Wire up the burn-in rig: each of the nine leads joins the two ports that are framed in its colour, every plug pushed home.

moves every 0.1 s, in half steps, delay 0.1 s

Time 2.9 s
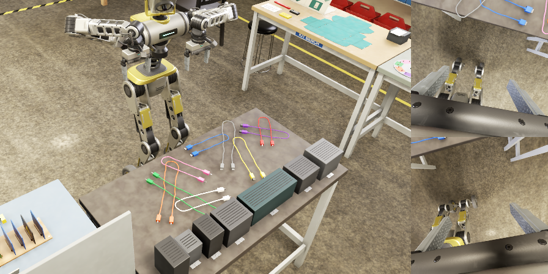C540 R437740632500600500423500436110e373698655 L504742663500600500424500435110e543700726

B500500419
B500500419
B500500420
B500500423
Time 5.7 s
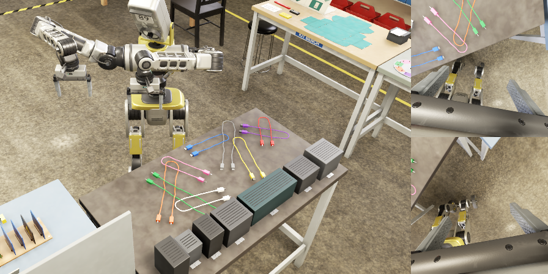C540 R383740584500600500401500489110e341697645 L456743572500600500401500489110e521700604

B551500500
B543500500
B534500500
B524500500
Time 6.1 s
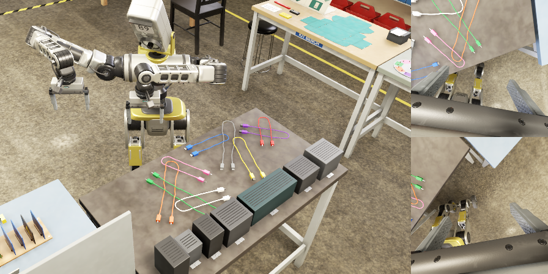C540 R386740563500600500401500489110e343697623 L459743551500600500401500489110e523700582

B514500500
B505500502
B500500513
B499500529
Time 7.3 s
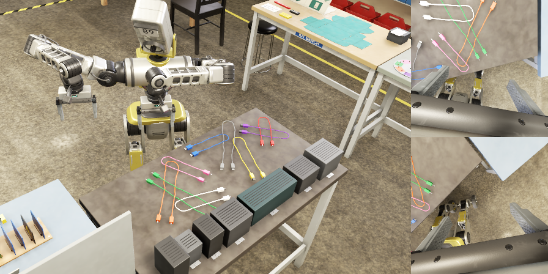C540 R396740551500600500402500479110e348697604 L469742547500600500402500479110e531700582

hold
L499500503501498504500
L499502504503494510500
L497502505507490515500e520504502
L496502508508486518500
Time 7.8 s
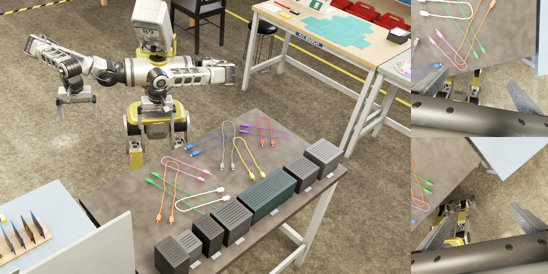C540 R396740551500600500402500479110e348697604 L469743547495600502403496476110e533701582

L497500509509482522500e533506506
L496500512513478527500e540510508
L494496515517474532500e547512510
L494490515521470537500e552516512
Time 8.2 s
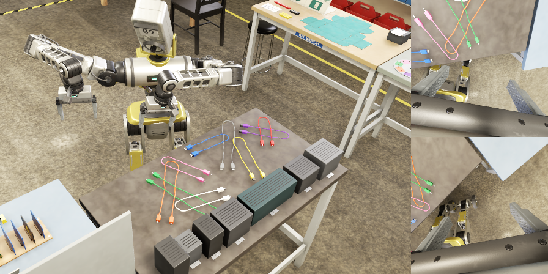C540 R396740551500600500402500479110e348697604 L468743550474596509411480459110e542703583

L495484516526464540500e558518517
L497478516529460543500e562522522
L498470513534456546500e565526525
L501462510539452548500e569528532
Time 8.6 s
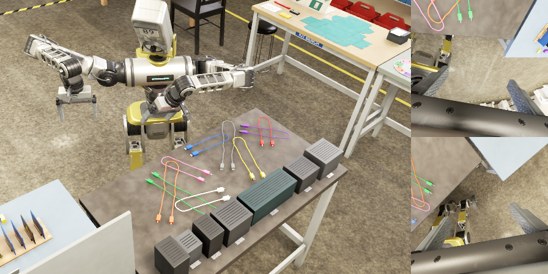C540 R396740551500600500402500479110e348697604 L467739553446583515432468434110e552706586

L508452506544450551500e571532538
L517446501551446553500e572534546
L527440493556444555500e569536551
L541438484562442555500e571538561
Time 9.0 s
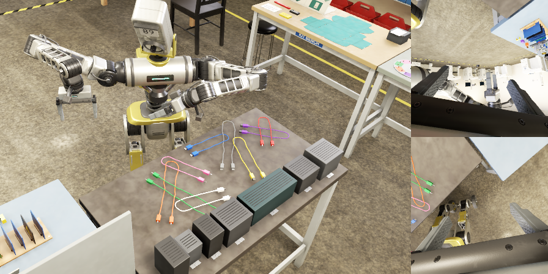C540 R396740551500600500402500479110e348697604 L470728553415551511475478406110e567712594

L555438476567440558500e567538569
L572442468572440560500e563540576
L588450461577440563500e556540581
L604462458581440566500e550538589
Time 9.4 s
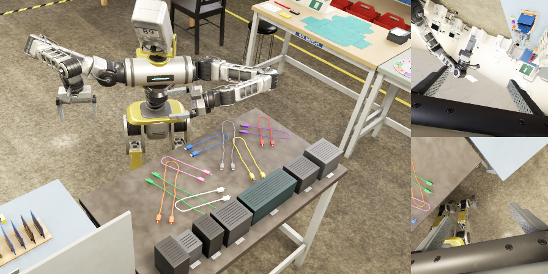C540 R396740551500600500402500479110e348697604 L483716548402511484518528406110e581720609

L619480459584440569500e545538599
L630500461585442573500e535534600
L641522468586442575500
L647546481586442575500
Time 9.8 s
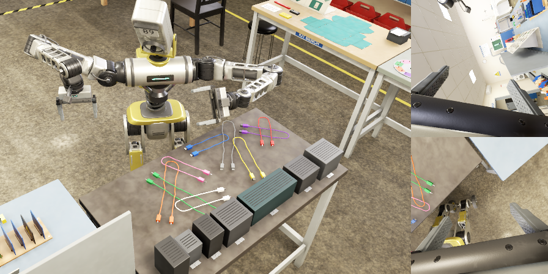C540 R396740551500600500402500479110e348697604 L509713539420486442519586453110e590728629

L647568498584442578500
L642588515582442578500
L641600532578440578500
L648602548569434570500
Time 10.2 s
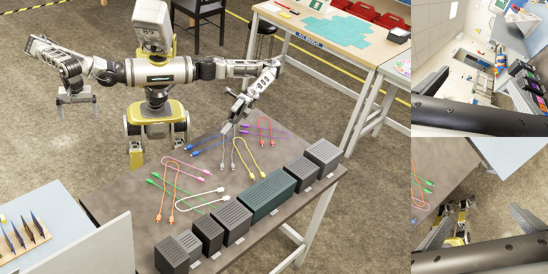C540 R396740551500600500402500479110e348697604 L540729540459499409471595512110e593733653

L664596564563428557500
L676584581557428545500
L673574599552432536500e460506591
L652566618549438533500e458510583
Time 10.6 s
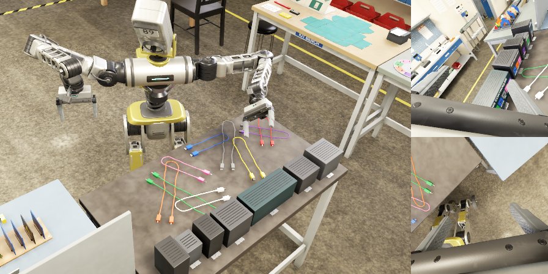C540 R396740551500600500402500479110e348697604 L575748555502534406427565521110e587735675

L619560633545448534500e452512579
L586556640543456534500e450510573
L559548641538466534500e449510563
L534544636534476533500e448510555
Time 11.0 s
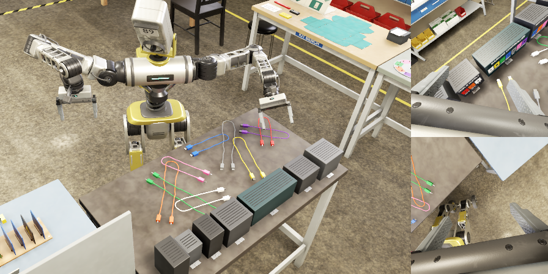C540 R396740551500600500402500479110e348697604 L597761584521565427408538508110e577737692

L516536625528484529500e447512551
L505532612523490524500e448512547
L497528600517496520500e450514540
L493524587514498517500e454512534
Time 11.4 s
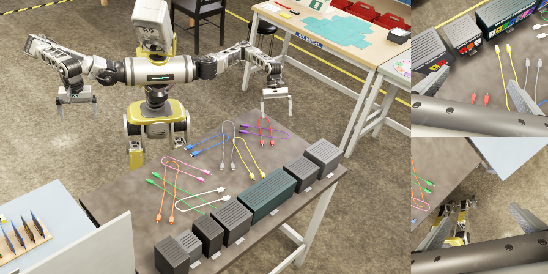C540 R396740551500600500402500479110e348697604 L600769610513581443402517502110e565740704

L489520575511500515500e459510528
L485516564509502514500e463510523
L484514554506504513500
L485510545503502510500
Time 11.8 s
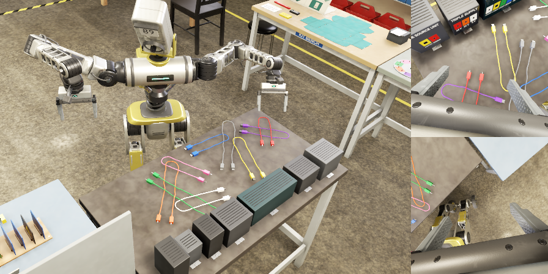C540 R396740551500600500402500479110e348697604 L597773625503586449400506504110e556742710

L488508533502502508500
L490506522502502506500
L494504515
L498502507501500502500
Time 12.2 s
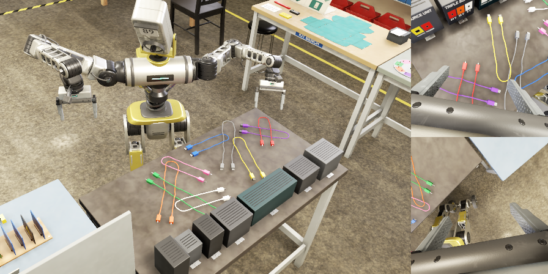C540 R396740551500600500402500479110e348697604 L595774632498587450400501505110e551743713

hold
L499500498
hold
L500500500500500500460
L499516496502500499460
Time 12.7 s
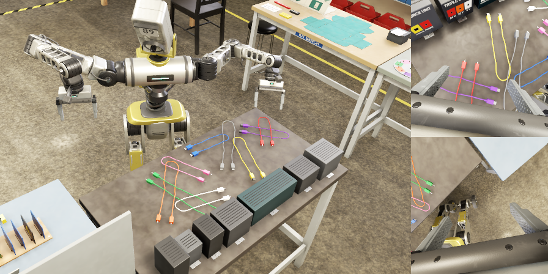C540 R396740551500600500402500479110e348697604 L594775632497587450400500505110e550743713

L499540492506500500460
L499570485513500500463e516504492
L500596481518500498500e530502484
L499610477520500498500e541500476
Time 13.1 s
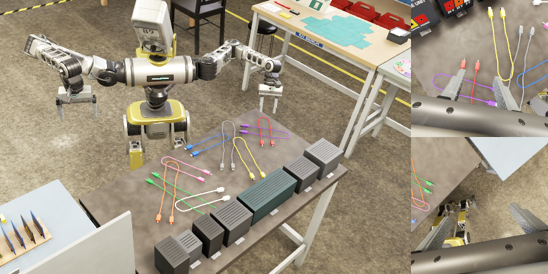C540 R396740551500600500402500479110e348697604 L594783631497589454400500505038e552743712

L497610478523500499500e549494471
L498592482516500499500e543500471
L499568484510500499500e532504477
L499538490
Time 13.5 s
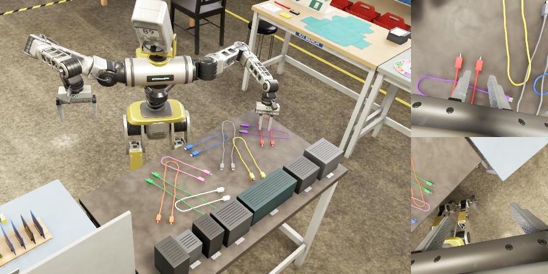C540 R396740551500600500402500479110e348697604 L594805626498595468400500506033e561743707

L499514496
hold
hold
L502520493500496500500
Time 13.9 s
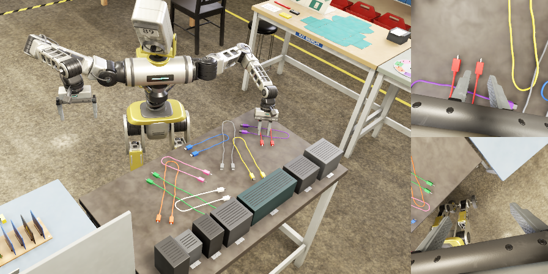C540 R396740551500600500402500479110e348697604 L594810625498595469400500505033e564743705

L502540487500494500500
L502544487
L501536489
L499526492e511510488
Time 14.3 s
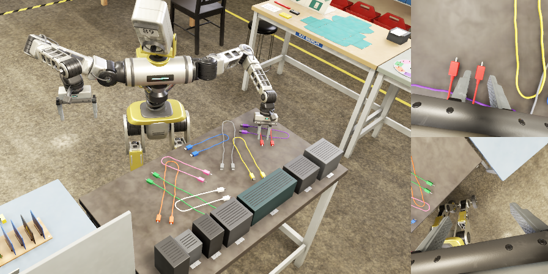C540 R396740551500600500402500479110e348697604 L594816622499595469400500503033e566744703

L498518494e504510494
hold
L500502500
hold
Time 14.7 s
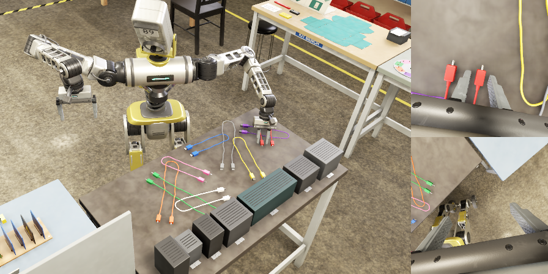C540 R396740551500600500402500479110e348697604 L594821621499595469400500503033e568746701

L500500500500500500467
hold
hold
hold
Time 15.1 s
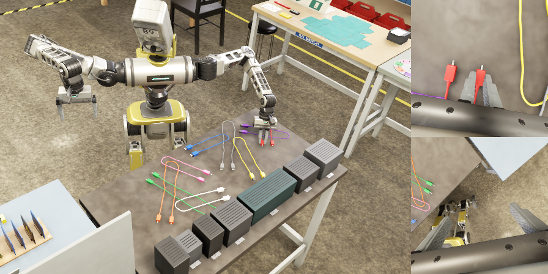C540 R396740551500600500402500479110e348697604 L594821621499595469400500503015e568745701

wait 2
L501496523
L504486545500498500500
L512456544500488500500e462490531
L522428522500478500500e472488524
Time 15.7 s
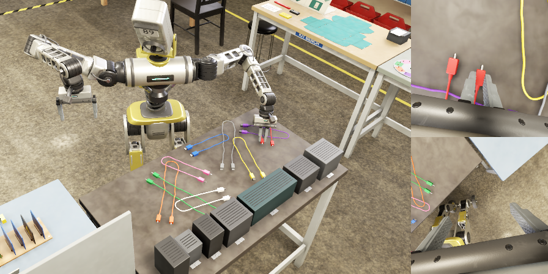C540 R396740551500600500402500479110e348697604 L594819626500595469400500502015e564744704

L529418478500466500500e509488495
L532424437498456501500e544490467
L538446410498452501500e569494442
L541470400498448501500e578496424
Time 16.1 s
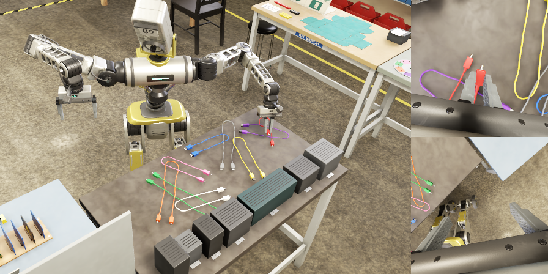C540 R396740551500600500402500479110e348697604 L601802620508595469403500475015e569742701

L543494393497448499500e580494409
L545512393497450499500e575492395
L545528399499460498500
L542538409499470498500
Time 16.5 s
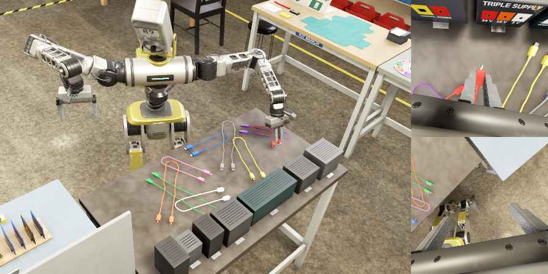C540 R396740551500600500402500479110e348697604 L609801601517595473416500445015e582741685

L535540432500484500500
L528534457498494501500
L515522482
hold
